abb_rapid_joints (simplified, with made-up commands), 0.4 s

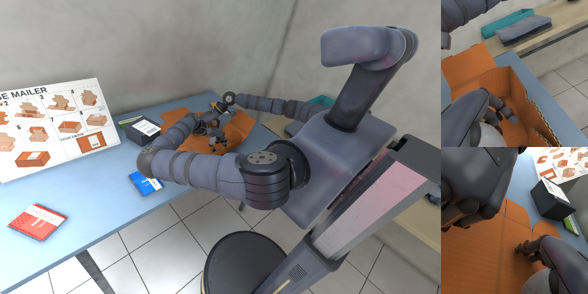R joints 62 26 -72 69 89 -55 -42, 609 -60 13, 2 2 -100, 29 96 3, 96, tips 15 -14 122, 21 106 124, 3 112 124, -13 107 121, -28 103 103. L joints 65 26 -83 84 111 -56 -42, 454 -27 31, -29 -14 -95, -2 99 -14, 19, tips 15 -24 121, 16 -72 126, 6 -45 63, -10 -43 56, -22 -41 51. Torso joints 668. Base. Camera -71 521 703, 52 -55 -65, -62 -77 15
T_ROB_R: MoveAbsJ [62.4,26.0,-71.6,69.1,89.1,-54.7,-41.7], v10, fine, tool0;
T_ROB_R: g_MoveTo 96.0;
T_ROB_R: Set_thumb [15.4,-14.3,122.3];
T_ROB_R: Set_index [21.3,106.0,124.1];
T_ROB_R: Set_middle [3.1,112.5,124.0];
T_ROB_R: Set_ring [-12.7,107.0,121.4];
T_ROB_R: Set_little [-27.7,102.6,103.2];
T_ROB_L: MoveAbsJ [64.7,26.3,-83.3,84.2,110.7,-55.8,-42.2], v10, fine, tool0;
T_ROB_L: g_MoveTo 19.2;
T_ROB_L: Set_thumb [15.1,-24.3,120.5];
T_ROB_L: Set_index [16.3,-71.9,125.8];
T_ROB_L: Set_middle [6.5,-45.0,62.7];
T_ROB_L: Set_ring [-10.2,-43.1,56.0];
T_ROB_L: Set_little [-22.3,-41.4,51.0];
Set_torso [668.3];
Set_base [0.0,0.0,0.0];

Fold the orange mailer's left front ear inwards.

T_ROB_R: MoveAbsJ [61.7,24.8,-72.3,66.4,89.2,-55.1,-43.0], v30, fine, tool0;
T_ROB_R: g_MoveTo 93.7;
T_ROB_R: Set_thumb [16.5,-3.2,125.3];
T_ROB_R: Set_middle [4.3,99.8,127.0];
T_ROB_R: Set_ring [-12.8,106.6,121.6];
T_ROB_R: Set_little [-28.0,104.0,102.4];
T_ROB_L: MoveAbsJ [68.0,33.7,-84.7,92.5,102.5,-47.7,-38.2], v150, fine, tool0;
T_ROB_L: g_MoveTo 20.6;
T_ROB_L: Set_thumb [15.8,-22.8,121.2];
T_ROB_L: Set_index [16.3,-72.6,125.8];
T_ROB_L: Set_middle [6.5,-45.0,62.9];
T_ROB_L: Set_ring [-10.1,-43.2,56.2];
T_ROB_L: Set_little [-21.8,-41.4,51.7];
